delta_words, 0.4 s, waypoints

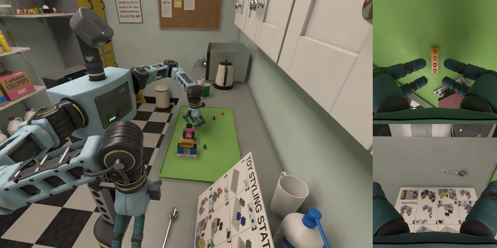R -105 414 224, 0 100 0, 12 0 99, 112, tips 19 -95 113, 19 94 113, -19 94 113, -19 -94 113. L 45 600 885, 0 100 0, 70 0 -71, 26, tips 19 21 109, 19 -21 109, -19 -21 109, -19 21 109. Base. Camera 636, 0 55 83, 100 0 0

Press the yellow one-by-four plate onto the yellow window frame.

R right 0i500500500m500500500r500500500 L down 34 near 1 ccw 1 close 1t500500500i500501500m500500500r500500500 B500500500
